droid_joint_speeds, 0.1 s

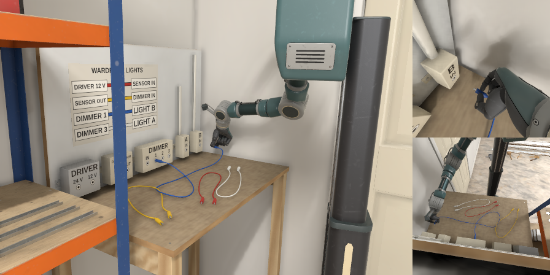R joints 1 41 9 71 11 -63 99, 442 -601 49, 36 8 -93, -18 -97 -15, 1, tips 18 35 107, 19 57 107, 6 45 64, -11 42 58, -22 41 52. Torso joints 915. Base. Camera 19 924 442, 28 -94 -21, -96 -29 2

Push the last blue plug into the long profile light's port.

[0.33, -0.20, -0.33, -0.24, -0.55, -0.53, 0.32, 1.00, 0.000, 0.000, 0.000, 0.000, 0.000, 0.000, 0.000, 0.000, 0.000, 0.000, 0.000, 0.000, 0.000, 0.000, 0.000, 0.000, 0.000, 0.000, 0.00]
